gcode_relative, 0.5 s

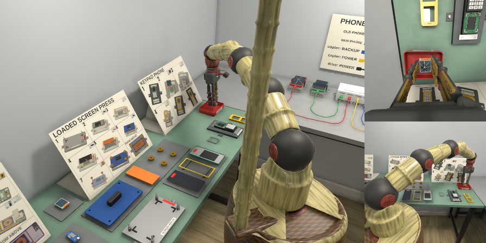R 838 -128 918, -9 -5 -99, -64 77 1, 35. Base. Camera -558 570 1749, 80 -29 -53, -34 -94 0

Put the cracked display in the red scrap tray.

G91 G1 X3.3 Y-0.8 Z-1.4 A0.0 B0.0 C0.0 S26.4
